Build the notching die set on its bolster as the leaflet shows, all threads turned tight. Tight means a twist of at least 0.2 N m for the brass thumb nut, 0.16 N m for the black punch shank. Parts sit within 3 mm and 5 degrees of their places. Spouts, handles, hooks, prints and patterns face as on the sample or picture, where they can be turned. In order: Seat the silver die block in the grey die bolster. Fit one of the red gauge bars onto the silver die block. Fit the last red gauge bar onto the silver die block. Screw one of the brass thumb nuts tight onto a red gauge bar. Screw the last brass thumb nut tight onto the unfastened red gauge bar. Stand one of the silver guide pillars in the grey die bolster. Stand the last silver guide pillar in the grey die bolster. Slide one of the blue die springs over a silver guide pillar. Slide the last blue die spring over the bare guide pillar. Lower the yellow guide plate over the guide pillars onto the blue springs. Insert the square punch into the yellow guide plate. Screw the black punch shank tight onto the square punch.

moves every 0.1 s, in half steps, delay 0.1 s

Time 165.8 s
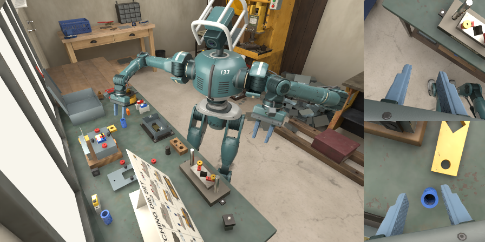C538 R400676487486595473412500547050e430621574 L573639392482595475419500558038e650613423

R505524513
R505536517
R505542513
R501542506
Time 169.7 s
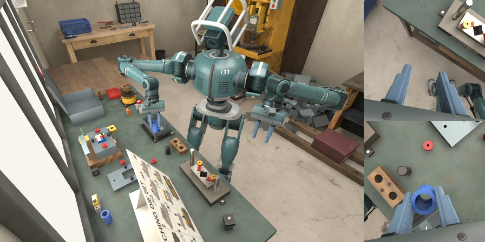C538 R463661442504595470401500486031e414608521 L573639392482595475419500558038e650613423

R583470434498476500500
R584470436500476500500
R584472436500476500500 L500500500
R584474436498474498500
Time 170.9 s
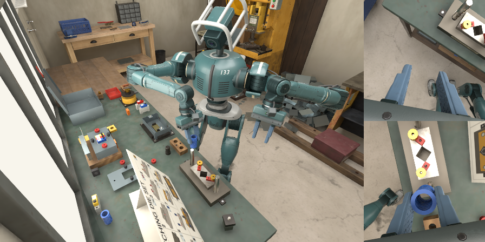C538 R508654407517595475418500443031e440601469 L573639392482595475419500558038e651612424

hold
R500500500
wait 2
R495504497
R493510495
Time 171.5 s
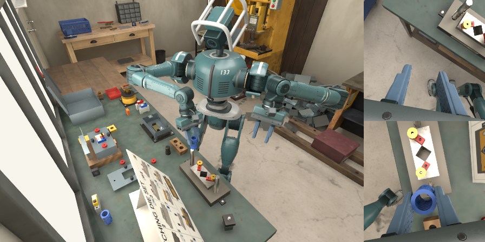C538 R508656407517595475417500444031e440601469 L573639392482595475419500558038e651612424

R493514495
R495514497
R498514498
R498512500
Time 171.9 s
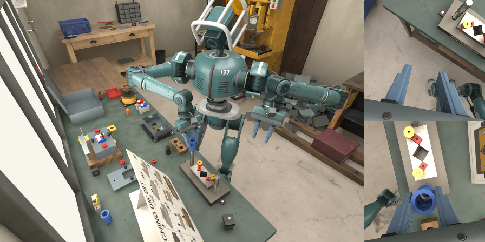C538 R507658406517595475417500444031e440603469 L573639392482595475419500559038e651612424

R500512500
R500510500
hold
hold
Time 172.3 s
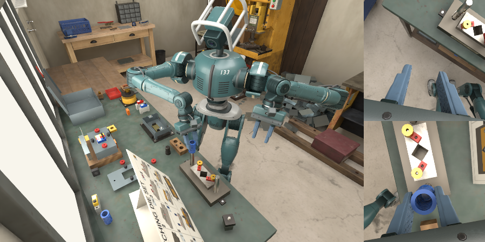C538 R507661406517595475417500444031e440604468 L573639392482595475419500559038e651612424

R500500500
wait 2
R500506500
R500516500
R500530500
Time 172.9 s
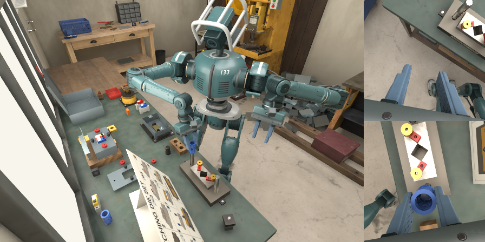C538 R506662406517595475417500444031e440605468 L573639392482595475419500558038e651612424

R500540500
R500548500
R500554500
R500554500
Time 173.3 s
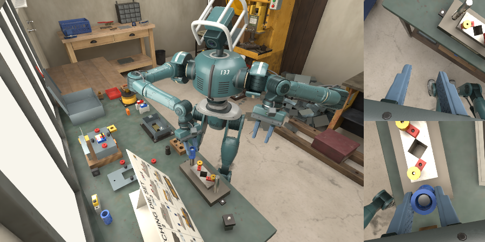C538 R507672406517595475417500444031e440609468 L573639392482595475419500558038e651612424

R500552500
R500542500
R500532500
R500522500
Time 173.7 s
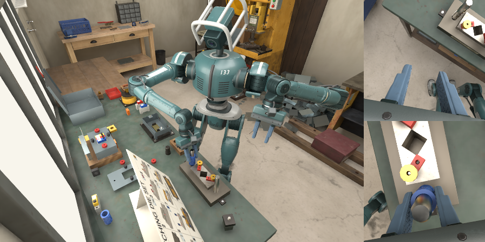C538 R507682406517595475417500444031e440615467 L573639392482595475419500558038e651612424

R500514500
R500506500
R500506500500500500500
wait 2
R500508500500500500519
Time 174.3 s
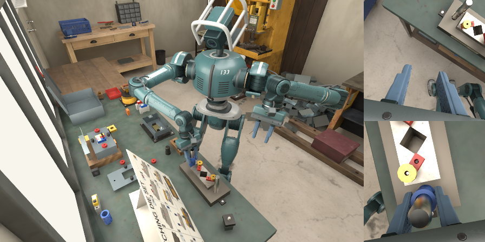C538 R507684406518595475417500444031e440617467 L573639392482595475419500559038e651612424

hold
hold
hold
hold
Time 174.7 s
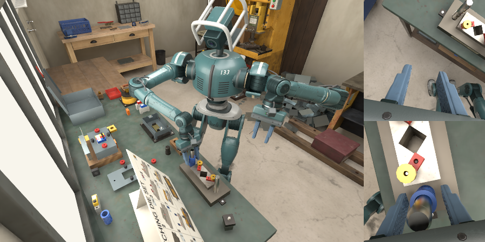C538 R507685406518595475417500444050e440617467 L573639392482595475419500558038e651612424

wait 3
R500494500
R500484500
R500468500
R500448500
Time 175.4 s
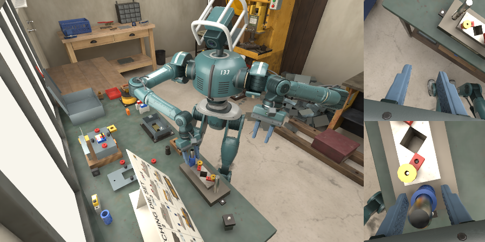C538 R507684406518595475417500444050e440616467 L573639392482595475419500558038e651612424

R500432500e495458507
R500420500
R500418502
R500426502
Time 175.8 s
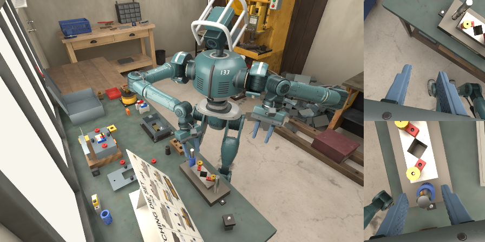C538 R507670406518595475417500444050e439608468 L573639392482595475419500559038e651612424

R500442500
R500462498
R502480500
hold
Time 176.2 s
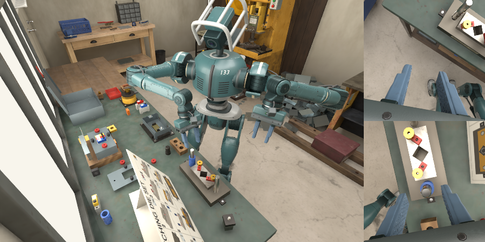C538 R506656406517595475417500444050e440602469 L573639392482595475419500558038e651612423

R500500500
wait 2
B501502502
B505507509
B510514518
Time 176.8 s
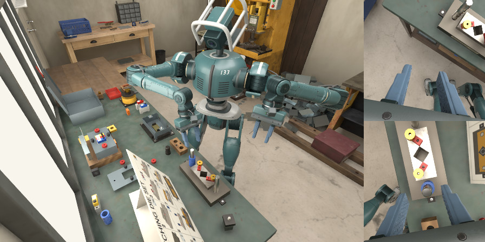C538 R507656406518595475418500443050e440602468 L573639392482595475419500558038e651612423

R502502498500500500500 B514521526
B517527532
B519531537
B521533540
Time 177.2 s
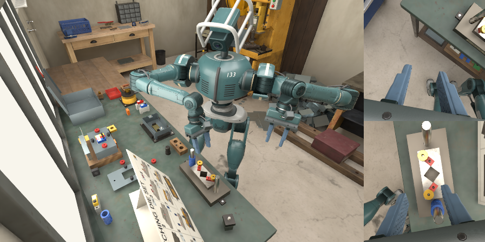C538 R520656395520595476422500437050e449602452 L588639385484595474415500552038e663612423

B521533540
B519531537
R500498500 B517527533
B514521527
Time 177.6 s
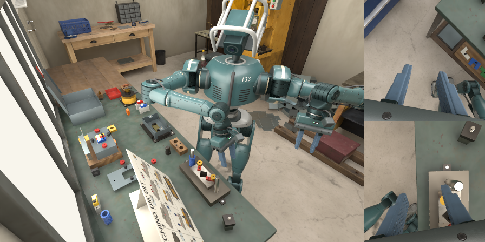C538 R544656378522595479430500429050e466602426 L612639377487595472409500542038e682612423

B510514518
B505507509
hold
hold
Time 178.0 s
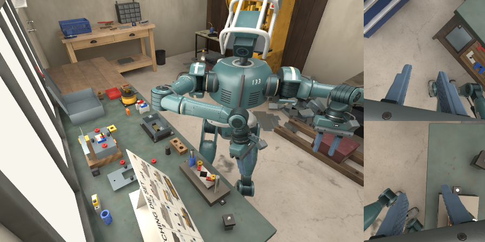C538 R557656371523595480435500424050e476602414 L625639373489595471407500536038e692612424

hold
hold
R500498500
R500490500
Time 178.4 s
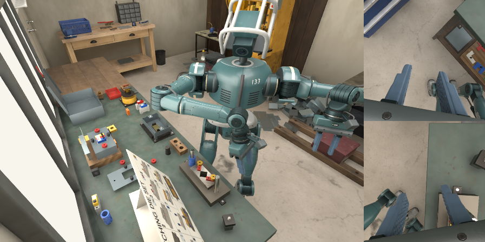C538 R556656371523595480434500424050e476602415 L624639374489595471407500536038e691612424

R500480500
R498462500
R496442499
R489428498500502500500
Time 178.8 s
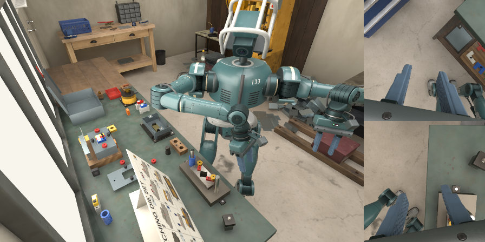C538 R556651371524595480435500424050e476600415 L624639374489595471407500536038e691612424

R483420497498504498500
R470420493498506498500
R459424489498508498500
R445434488498510498500
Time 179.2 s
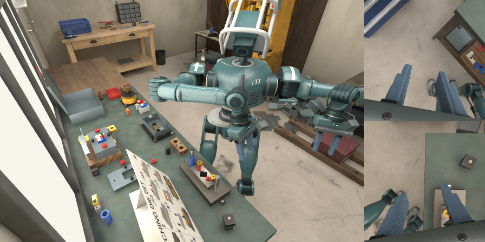C538 R552634370524595478432500426050e474593418 L624639374489595471407500536038e691612424

R430448484496512499500
R415466479493514497500
R402480477493518497500
R396492476493518497500
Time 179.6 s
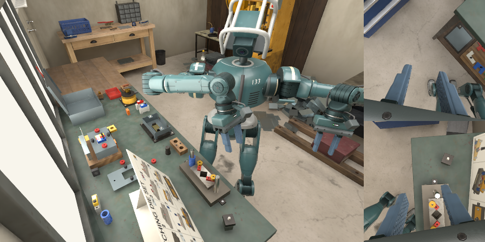C538 R537622366523593473426498433050e466590425 L624639374489595471407500536038e691612424

R394498475493518497500e447514544
R394502477493518497500e451512546
R394500477491520498500
R394498475491520498500
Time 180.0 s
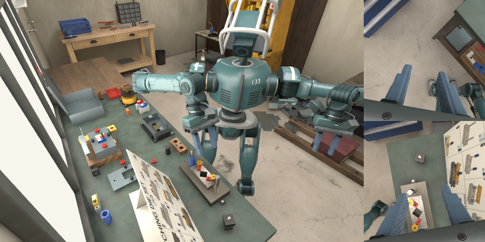C538 R514621361521591465417498444050e455593434 L624639374489595471407500536038e691612424

R394500475493518497500
R394500477493518497500
R394500477491518498500
R394498477491518498500
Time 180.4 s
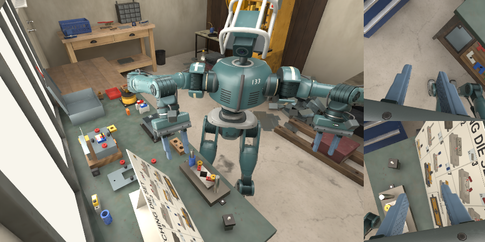C538 R490621356518588457410497457050e447598442 L624639374489595471407500536038e691612424

R394498477493520497500
R394498477493520497500
R394500477491518498500e491504516
R394500477491518498500
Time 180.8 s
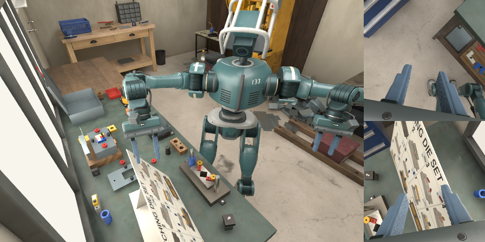C538 R467621351513585450405497470050e444601447 L624639374489595471407500536038e691612424

R396500476493520497500
R396510476493520497500
R400524478491518498500
R413548481494516499500
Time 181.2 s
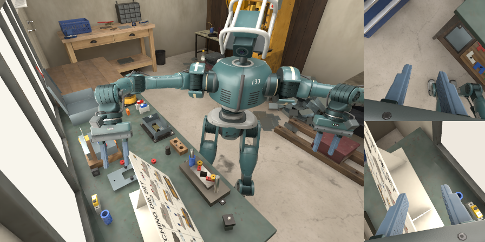C538 R443621345508582444401499484050e443602447 L624639374489595471407500536038e691612424

R428572485496512499500
R445588488496510499500
R458596492496508499500
R471602495498506500500
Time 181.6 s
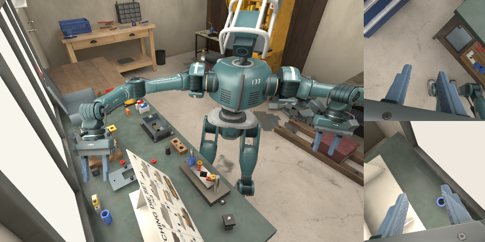C538 R427636342504580440400500494050e442608446 L624639374489595471407500536038e691612424

R479602496498504500500
R487602496
R491596498
R496580499
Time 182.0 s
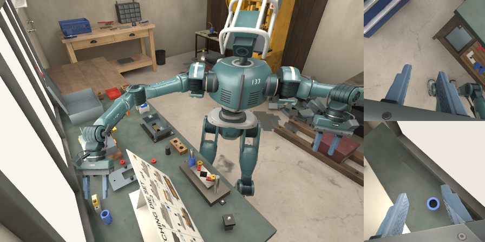C538 R422659341502579439400500497050e442618447 L624639374489595471407500536038e691612424

R498564500500502500500
R500544500
R500530500
R500514500
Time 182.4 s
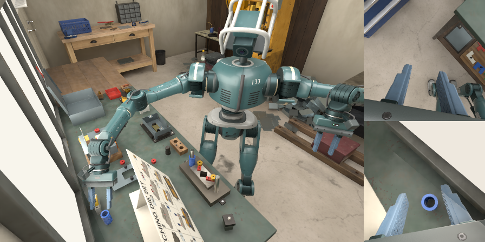C538 R421673341502579438400500498050e442624446 L624639374489595471407500536038e691612424

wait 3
R500500500
hold
R498500502
hold
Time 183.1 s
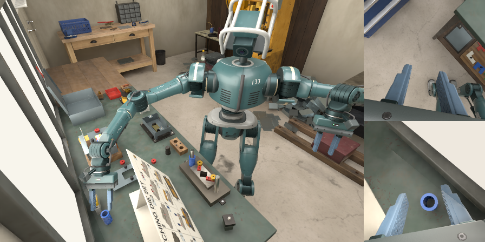C538 R421675341501579438400500498050e443624446 L624639374489595471407500536038e691612424

R500500500
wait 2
R500506500
R500514498
R499528496
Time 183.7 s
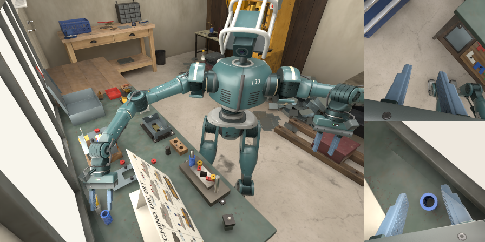C538 R421676341501579438400500498050e443625446 L624639374489595471407500536038e691612424

R499538496e506510491
R500544498
R500540498
R500538500
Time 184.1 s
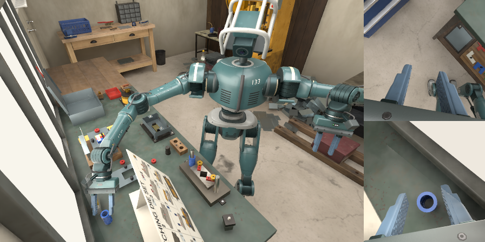C538 R421683340502579438400500498050e444627444 L624639374489595471407500536038e691612424

R500532500
R500522500
R500514500
R500506500
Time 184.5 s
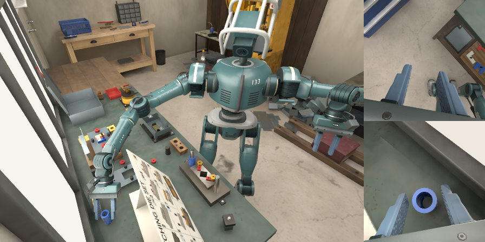C538 R421690340502579438400500498050e445630443 L624639374489595471407500536038e691612424

hold
hold
R500500500500500500460
R500500500500500500460
R500500500500500500460
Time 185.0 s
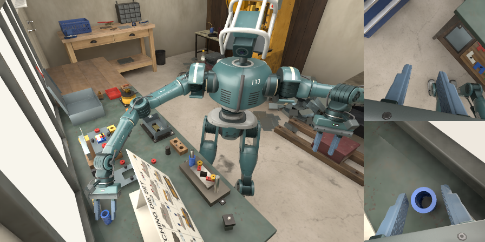C538 R421691340502579438400500498049e445631443 L624639374489595471407500536038e691612424

R500500500500500500460
hold
hold
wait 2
R500492500
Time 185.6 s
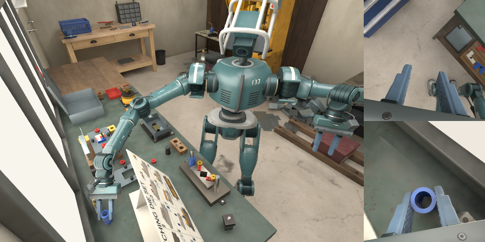C538 R421691340502579438400500498031e445631443 L624639374489595471407500536038e691612424

R500478500
R500456500
R500438502
R502422502
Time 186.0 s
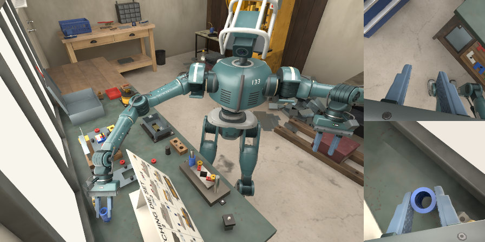C538 R421685340501579438400500498031e444629444 L624639374489595471407500536038e691612424

R504414501
R504410501500498500500
R506410501
R508410501
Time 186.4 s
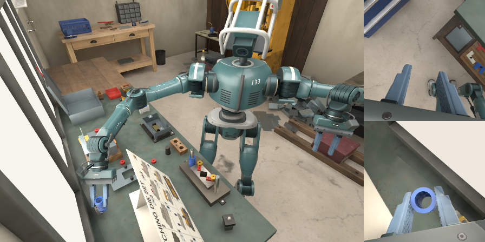C538 R422666340502579438400500497031e442621446 L624639374489595471407500536038e691612424

R511412502
R513412504
R515412503500498500500
R521412504
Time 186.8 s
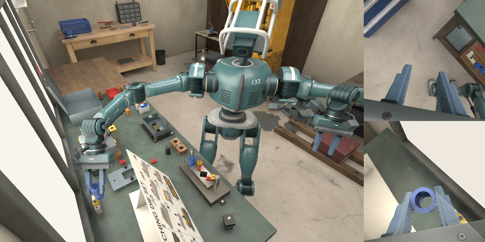C538 R424646341502579438400500497031e442614447 L624639374489595471407500536038e691612424

R525414505500498500500e504462501
R534416508e503462506
R543420510500496500500e503468506
R559428513500494500500e502472510
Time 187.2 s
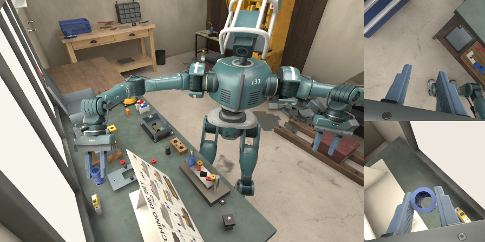C538 R431627343503579438400500495031e442606447 L624639374489595471407500536038e691612424

R577440518500494498500
R591462522500492498500
R602484526500490500500
R609496527500490500500
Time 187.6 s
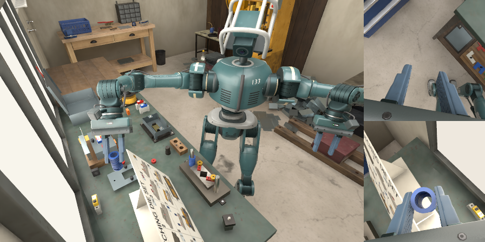C538 R449616347506579439401500490031e442601450 L624639374489595471407500536038e691612424

R609500527500492500500
R609500527500492500500
R609500527500490498500
R609500527502490498500e508486490
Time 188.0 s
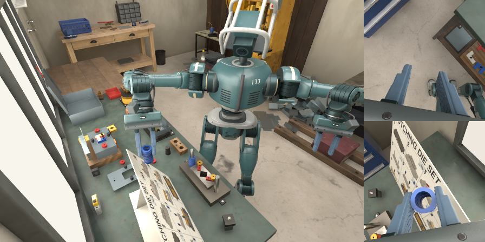C538 R473616353510579439401499484031e441601452 L624639374489595471407500536038e691612424

R608500525502490500500e513480483
R608498525500490500500
R609500527500492500500
R609502527500492498500
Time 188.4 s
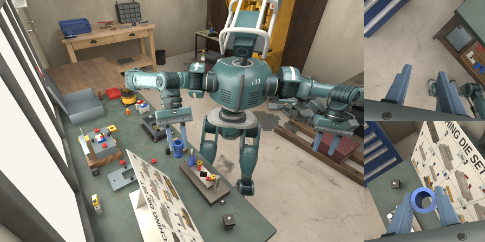C538 R497616359514579440403500477031e444597448 L624639374489595471407500536038e691612424

R607508527500490498500
R600528524500490500500
R589550522500492500500e526496465
R573574519500494500500e519508470
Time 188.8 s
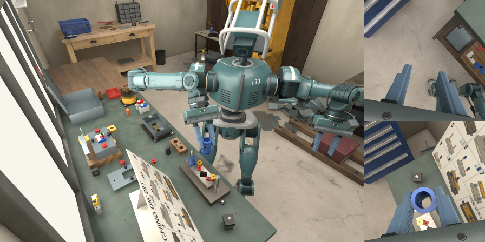C538 R519621365518579441404500470031e449595441 L624639374489595471407500536038e691612424

R555590514500496500500e515522471
R536598510e508534476
R521598506500498500500e501538484
R511586502e498538488
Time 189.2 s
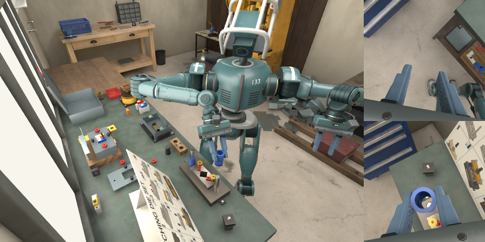C538 R530641368519579441405500468031e453599434 L624639374489595471407500536038e691612424

R504568501e497532492
R502548502e501522494
R500530502
R500512500
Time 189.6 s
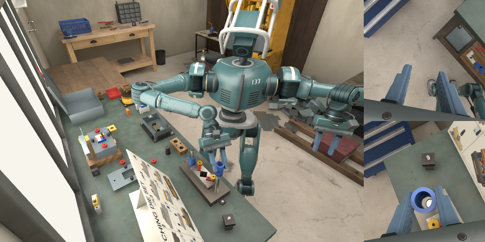C538 R531654368520579441405500468031e453606432 L624639374489595471407500536038e691612424

hold
hold
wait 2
R498504502
R498510502
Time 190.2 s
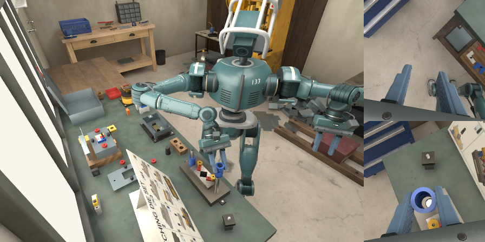C538 R531655368519579441405499468031e453607432 L624639374489595471407500536038e691612424

R498514502
R498514502
R498512502
R500512500
